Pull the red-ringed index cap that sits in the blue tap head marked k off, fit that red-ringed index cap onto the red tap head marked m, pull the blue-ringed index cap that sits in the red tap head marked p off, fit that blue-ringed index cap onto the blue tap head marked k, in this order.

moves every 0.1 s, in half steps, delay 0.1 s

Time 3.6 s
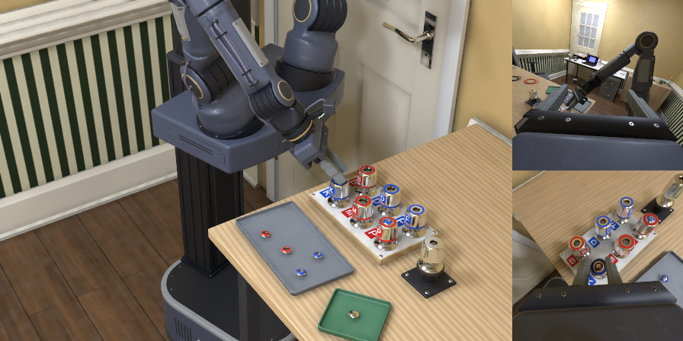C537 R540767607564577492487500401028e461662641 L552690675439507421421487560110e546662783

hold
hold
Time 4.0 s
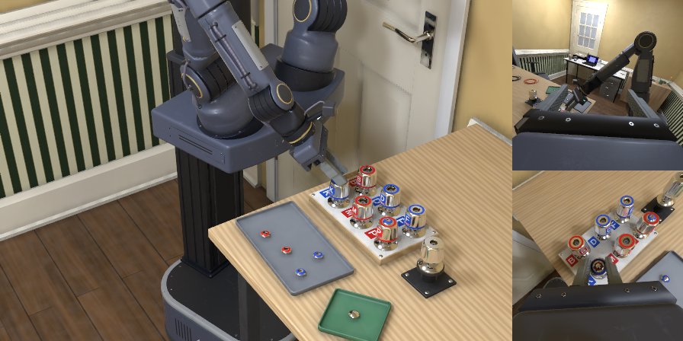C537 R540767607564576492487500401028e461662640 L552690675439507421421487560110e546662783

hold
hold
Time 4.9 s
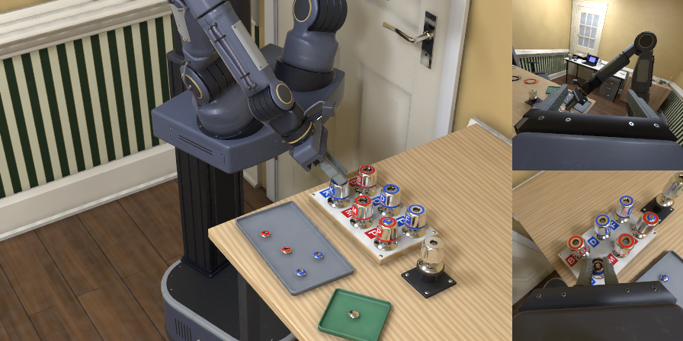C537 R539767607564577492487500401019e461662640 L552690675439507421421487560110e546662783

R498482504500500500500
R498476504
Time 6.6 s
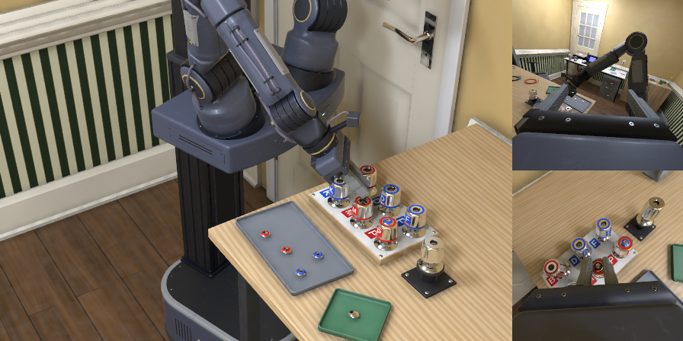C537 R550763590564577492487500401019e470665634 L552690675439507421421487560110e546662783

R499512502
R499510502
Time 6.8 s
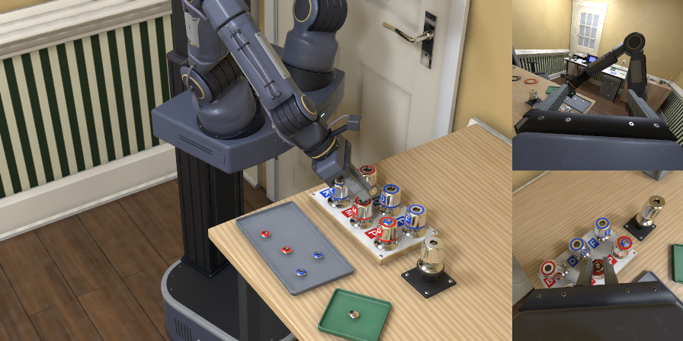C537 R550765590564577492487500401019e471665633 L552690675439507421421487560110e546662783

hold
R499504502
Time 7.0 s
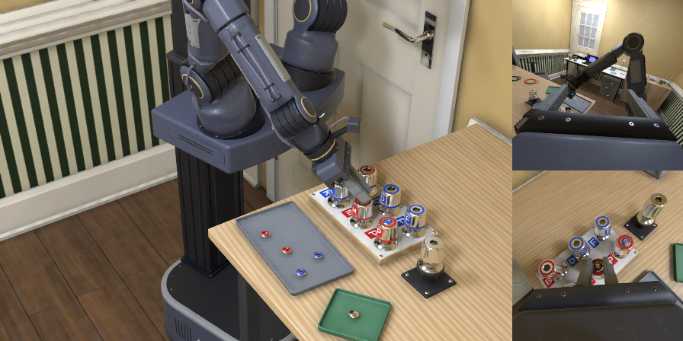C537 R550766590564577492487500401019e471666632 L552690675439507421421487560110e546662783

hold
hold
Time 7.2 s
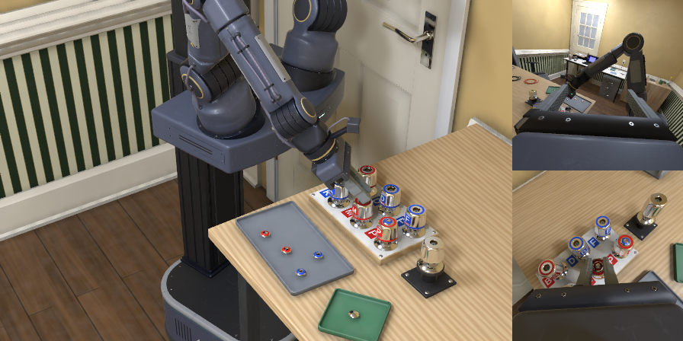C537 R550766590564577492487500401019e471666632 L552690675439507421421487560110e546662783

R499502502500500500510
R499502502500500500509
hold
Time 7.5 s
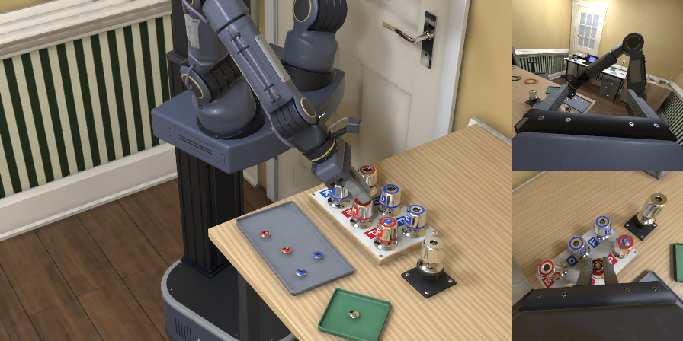C537 R550766590564576491487500401019e471666632 L552690675439507421421487560110e546662783

hold
R499498502501500503500
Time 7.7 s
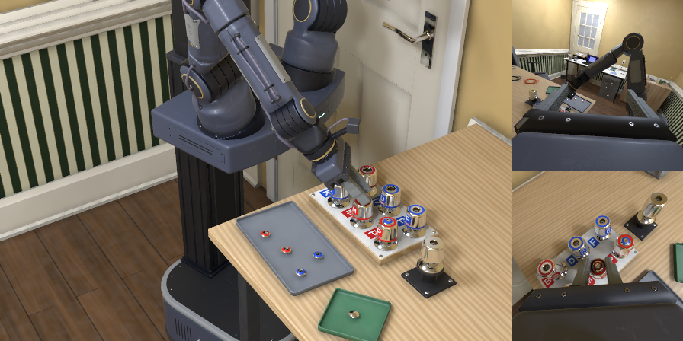C537 R550766590564576491487500401029e471666631 L552690675439507421421487560110e546662783

R498488504502500514500
R497480505504500529500
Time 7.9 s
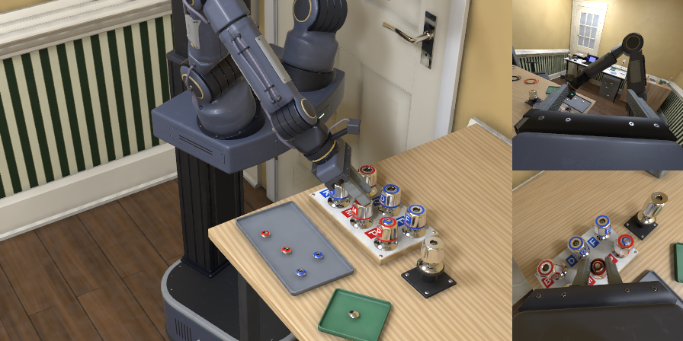C537 R550766590562578492487500401028e473665633 L552690675439507421421487560110e546662783

R496480503504500537500
R495486502505500540472
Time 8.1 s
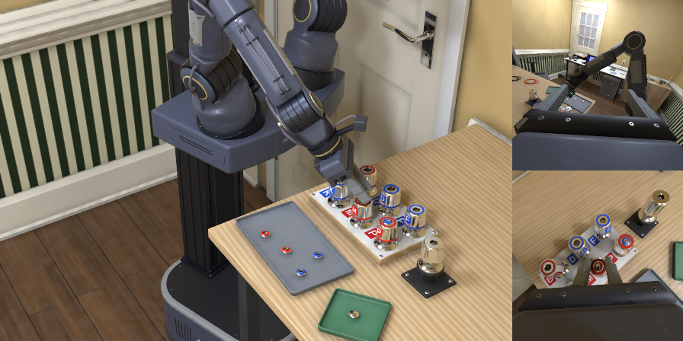C537 R550764590553585493487500401028e478663637 L552690675439507421421487560110e546662783

R494494499505500540500
R494500499504500537500
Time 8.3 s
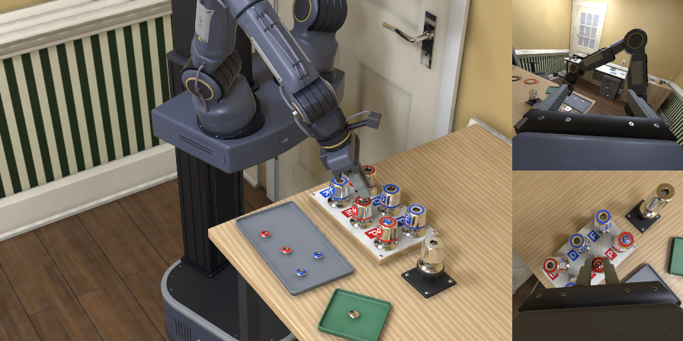C537 R549763590540592495487500401007e484663640 L552690675439507421421487560110e546662783

R495502502504500537500
R495504502504502537500
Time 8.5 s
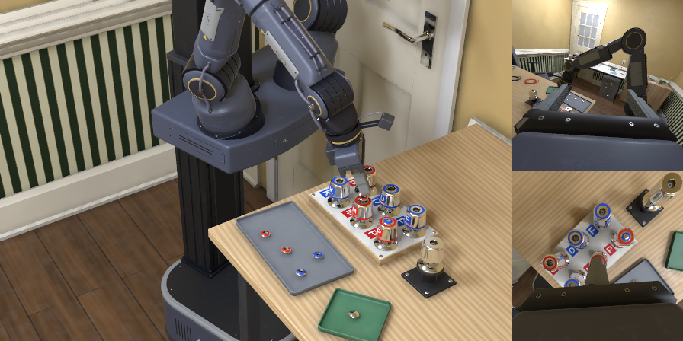C537 R549763590530595496487500401000e487664640 L552690675439507421421487560110e546662783

R495506502504502537500
R495508502503500535500
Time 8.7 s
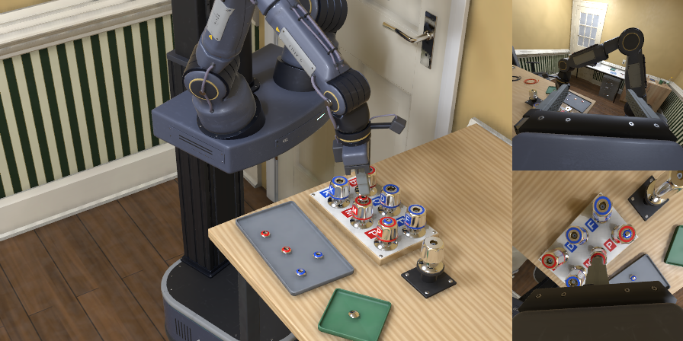C537 R548764590513599498487500401000e497666642 L552690675439507421421487560110e546662783

R496510503503498521500
R497510501
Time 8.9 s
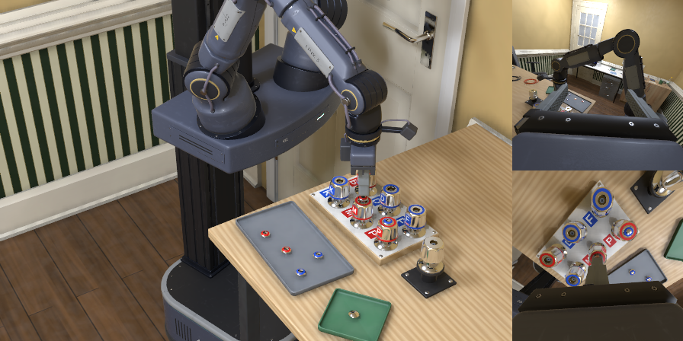C537 R548765590501600499487499401000e502668642 L552690675439507421421487560110e546662783

R497514501
R497518501500500500500
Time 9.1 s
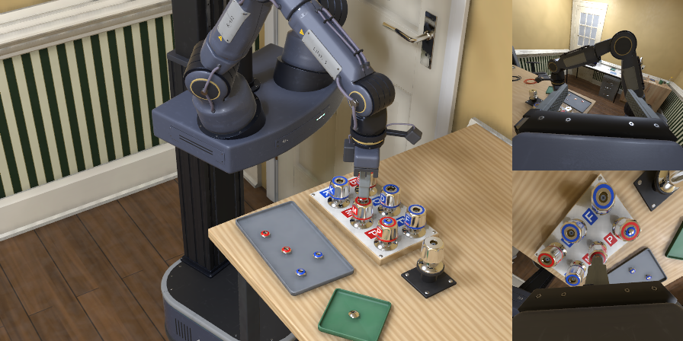C537 R548766590500600500487500401000e503668642 L552690675439507421421487560110e546662783

R499522502
R497526501
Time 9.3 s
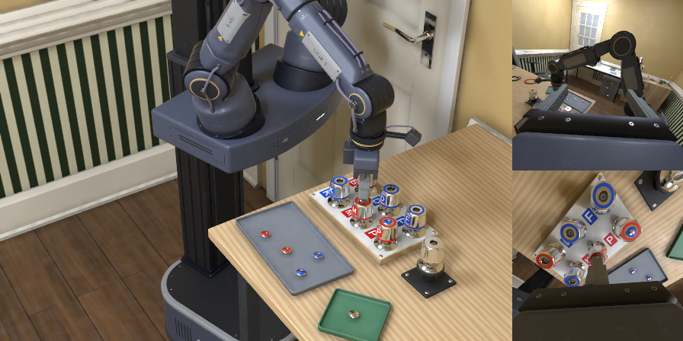C537 R548767590500600500487500401000e503669641 L552690675439507421421488560110e546662783

R497528501
hold
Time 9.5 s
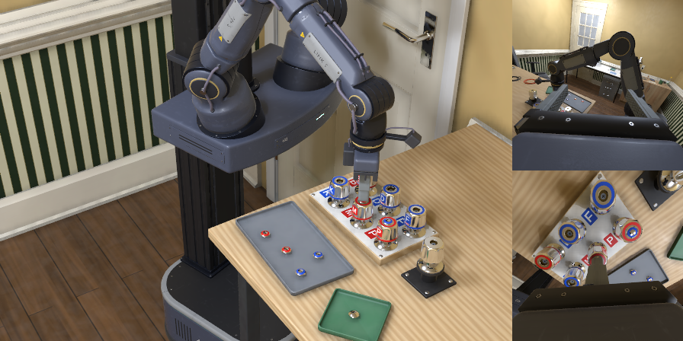C537 R548768590500600499487499401000e504669641 L552690675439507421421488560110e546662783

R497516501
R497504501
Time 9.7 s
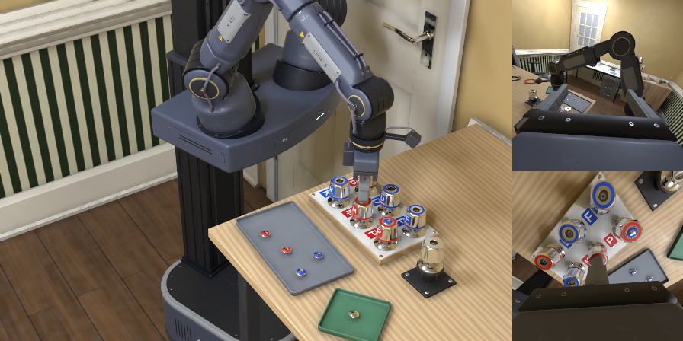C537 R548768590500600499487499401000e504669641 L552690676439507421421488560110e546662783

R497502501
hold
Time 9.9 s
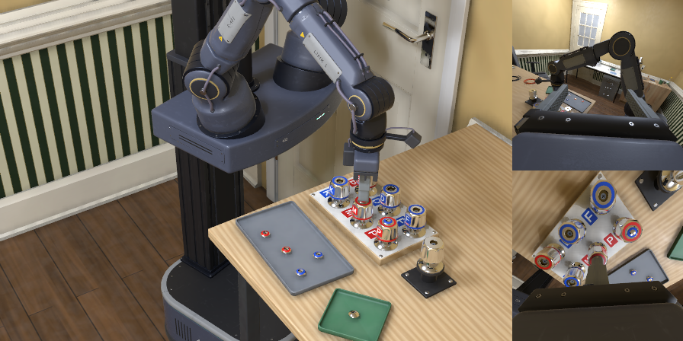C537 R548768590500600500487500401000e504669641 L552690675439507421421487560110e546662783

hold
hold
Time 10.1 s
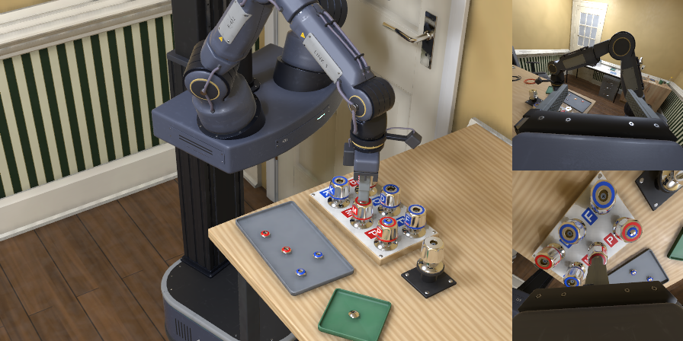C537 R548768590500600500487500401000e504669641 L552690675439507421421487560110e546662783

R497486501499500488528
R500472500497502479500
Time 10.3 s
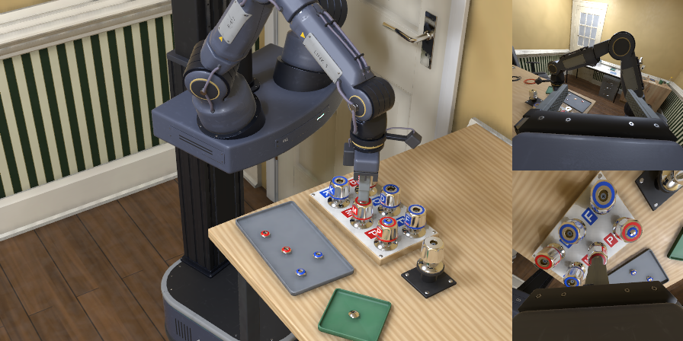C537 R548767590502600500487500401000e502668641 L553690675439507421421487560110e546662783

R507466490496502471500
R516472476496500467500
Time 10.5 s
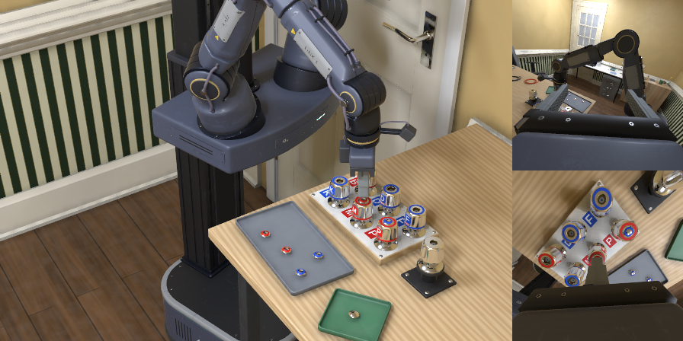C537 R548764590509600499486500401000e499667641 L552690675439507421421487560110e546662783

R524482465495500464500
R528490460494502462500
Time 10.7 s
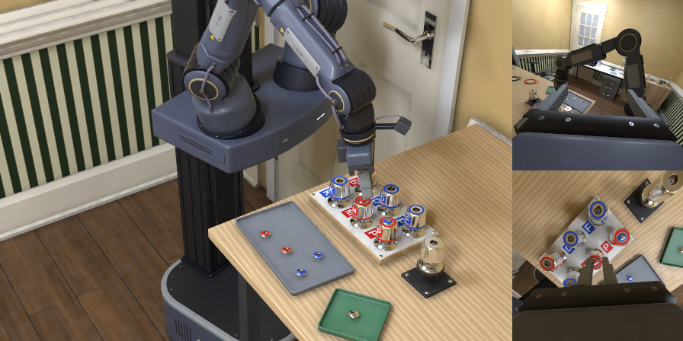C537 R550762587522598497486500401025e494665640 L552690675439507421421487560110e546662783

R531494459494502462500
R530494457494500462500
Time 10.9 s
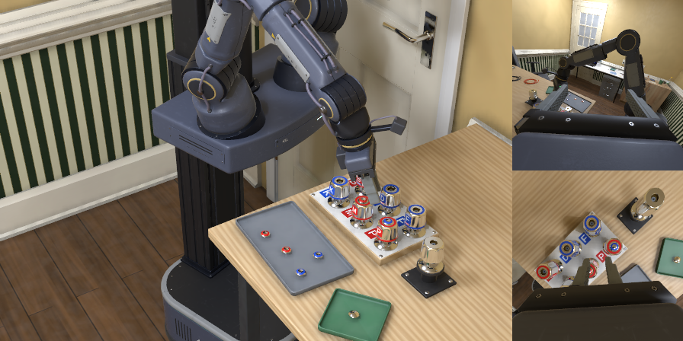C537 R555761581538592494486500401028e489666636 L552690675439507421421487560110e546662783

R528494460495500464500
R523496466494502466500
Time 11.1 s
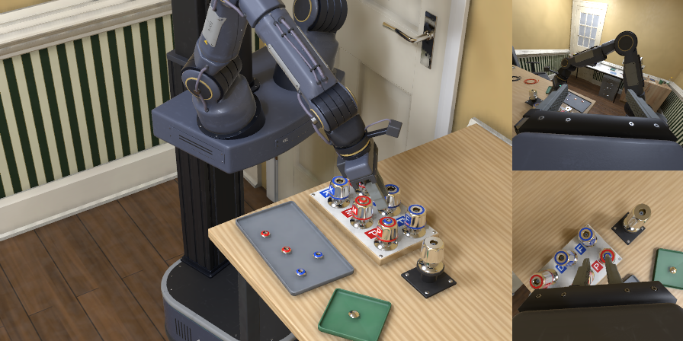C537 R558761577550586493486500401028e486668632 L552690675439507421421487560110e546662783

R515506478494502471500
R507514486495500478500
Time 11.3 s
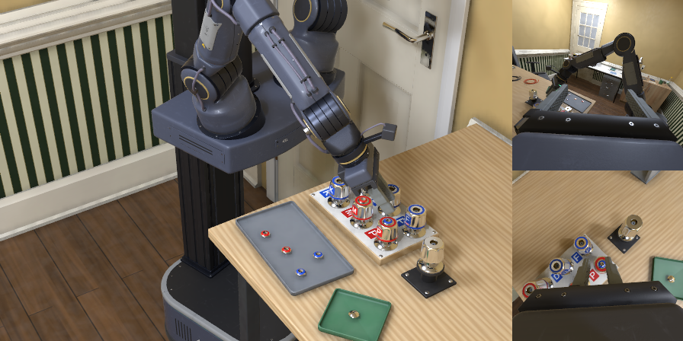C537 R560761574557582491485500401028e485668630 L552690675439507421421487560110e546662783

R501510494498500486500
hold
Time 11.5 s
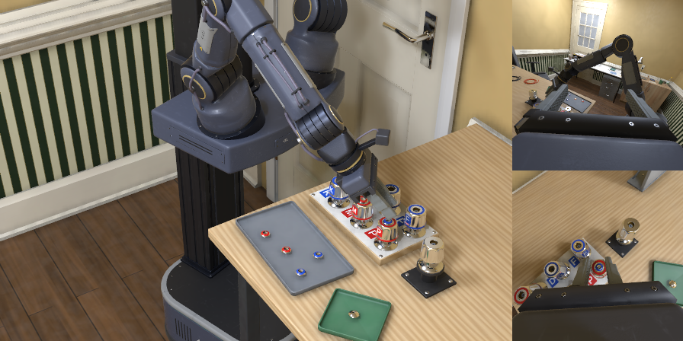C537 R560762573563577490485500401028e482670627 L552690675439507421421487560110e546662783

R499498502
hold
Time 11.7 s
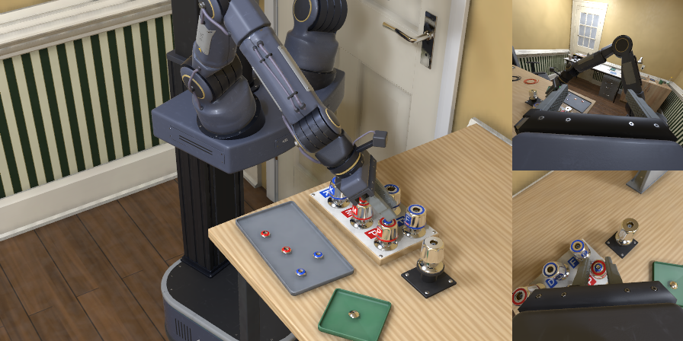C537 R560763573564576490485500401028e481671626 L552690675439507421421487560110e546662783

R499502502
R499508502
R499516502
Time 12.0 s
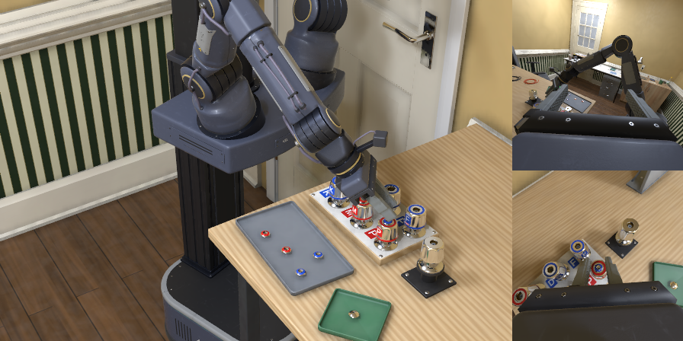C537 R560763573564576490485500401028e481671625 L552690675439507421421487560110e546662783

R499516502
R499514502
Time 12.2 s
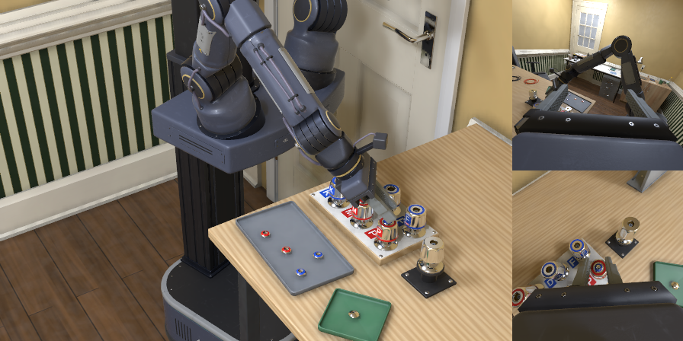C537 R560765573564576490485500401028e482672624 L552690675439507421421487560110e546662783

R499512502
R497510501
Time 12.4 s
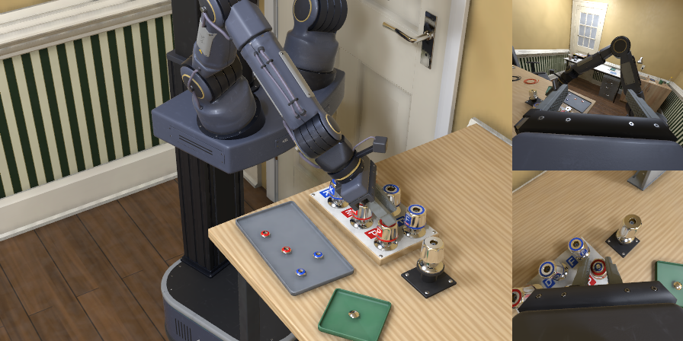C537 R560766573564576490485500401028e482672623 L552690675439507421421487560110e546662783

R497506501
hold
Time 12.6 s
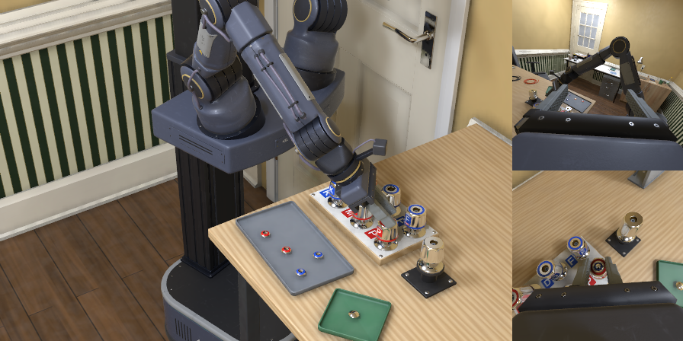C537 R560767573564576490485500401028e482672623 L552690675439507421421487560110e546662783

hold
R499502502499500502472
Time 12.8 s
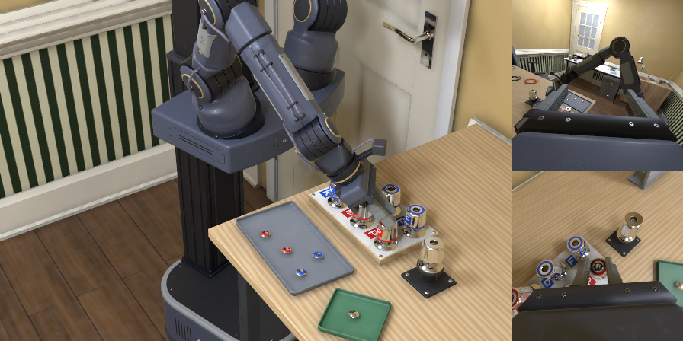C537 R560767573564576490485500401028e482673623 L552690675439507421421487560110e546662783

hold
hold
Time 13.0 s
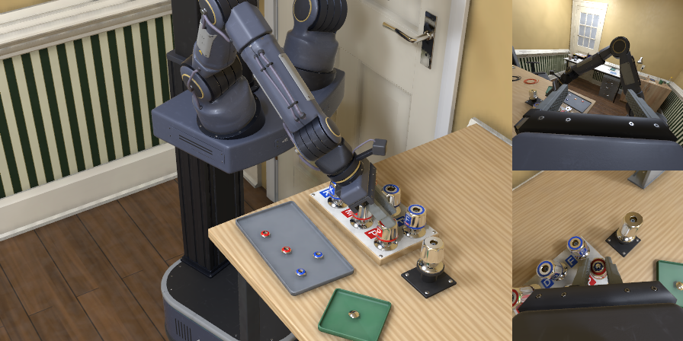C537 R560767573564576490485500401028e482672623 L552690675439507421421487560110e546662783

hold
hold
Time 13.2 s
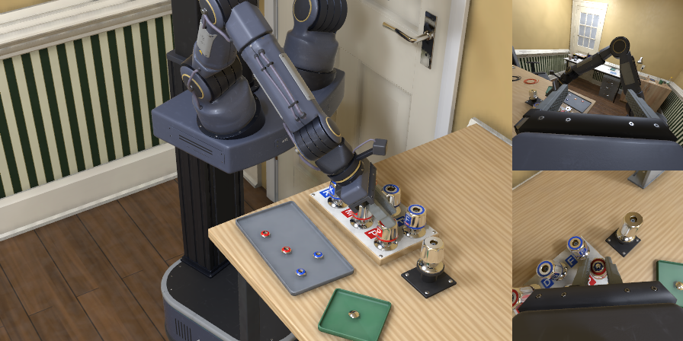C537 R560767573564577490485500401026e482672623 L552690675439507421421487560110e546662783

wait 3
R499498502
R499492502
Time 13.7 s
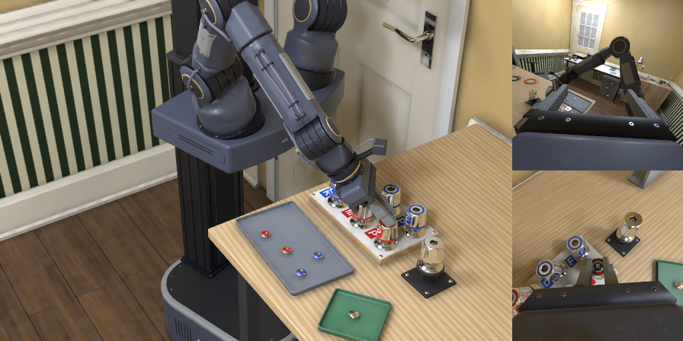C537 R560767573564577490485499401019e482672623 L552690675439507421421487560110e546662783

R499488502
R499482502
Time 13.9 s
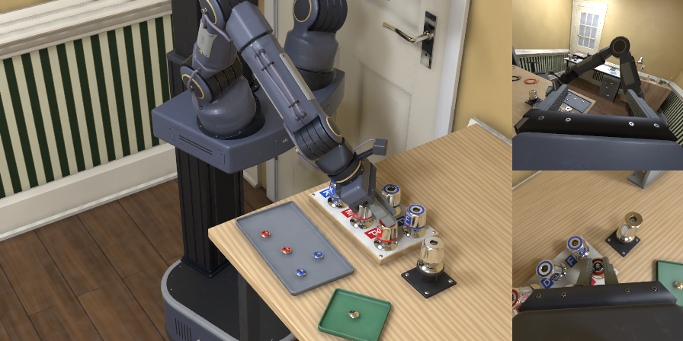C537 R560767573563577490485500401019e482672624 L552690675439507421421487560110e546662783

R499474502
R499472502
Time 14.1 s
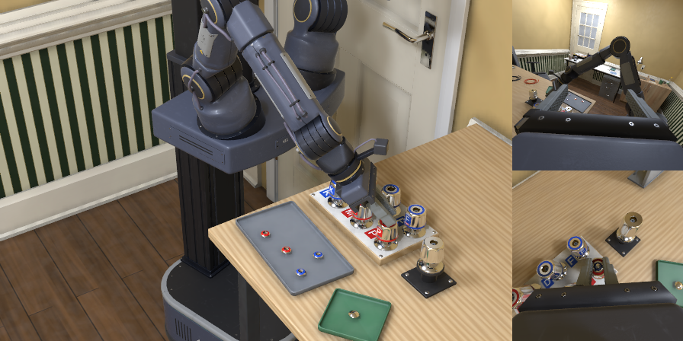C537 R560765573563577490485500401019e482671625 L552690675439507421421487560110e546662783

R499488502
hold
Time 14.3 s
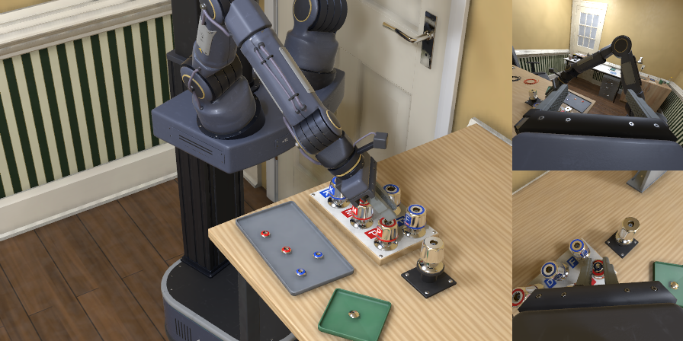C537 R560763573563577490485499401019e482671626 L552690675439507421421487560110e546662783

hold
hold
